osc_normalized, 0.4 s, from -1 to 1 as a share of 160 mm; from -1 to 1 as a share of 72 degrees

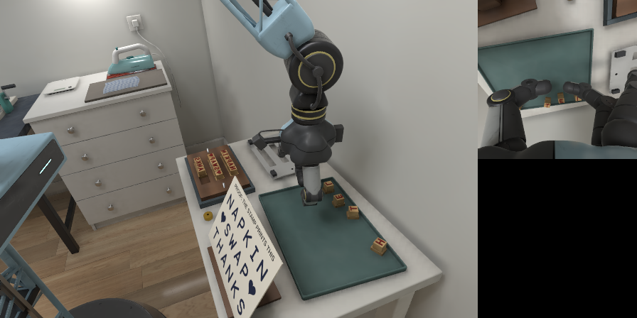R 717 67 76, -2 4 -100, 7 100 4, 19, tips 0 -22 158, 30 124 157, 0 20 160, -30 125 157. Base. Camera 583 -401 502, 1 82 -57, 99 -9 -12

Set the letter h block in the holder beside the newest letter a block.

[0.462, -0.511, 0.001, 0.000, -0.006, 0.374, 0.76, 0.000, 0.000, 0.000, 0.000, 0.000, 0.000, 0.000, 0.000, 0.000, 0.000, 0.000, 0.000, 0.000, 0.000, 0.000]
